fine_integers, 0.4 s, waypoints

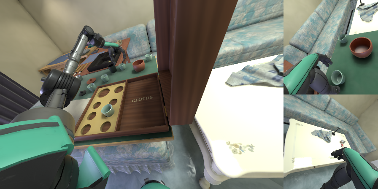R 438 -234 983, 0 0 -100, 100 0 0, 96, tips 15 -12 123, 21 106 124, 4 106 125, -13 107 122, -28 104 102. L 605 644 839, 0 0 -100, -99 12 0, 69, tips 15 -5 125, 24 -89 126, 7 -89 126, -10 -40 66, -22 -39 60. Base. Head 42 25. Camera 250 62 1064, 44 61 -66, 61 -74 -28
43789,-23421,98319,-22212,-22189,38,9600,1492,-1203,12307,2112,10563,12425,394,10632,12533,-1256,10667,12163,-2814,10435,10223,60526,64376,83946,-20788,23545,59,6935,1467,-455,12470,2360,-8907,12566,655,-8874,12574,-993,-4011,6612,-2162,-3881,5959,0,0,0,7316,4355

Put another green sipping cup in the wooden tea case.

43779,-23421,98325,-22215,-22189,40,9600,1492,-1200,12307,2112,10562,12425,393,10631,12533,-1256,10666,12164,-2815,10434,10224,60414,64479,80445,-20844,23603,74,6936,1470,-428,12468,2367,-8926,12565,653,-8893,12576,-999,-4014,6615,-2141,-3877,5963,4,3,-3,7315,4358
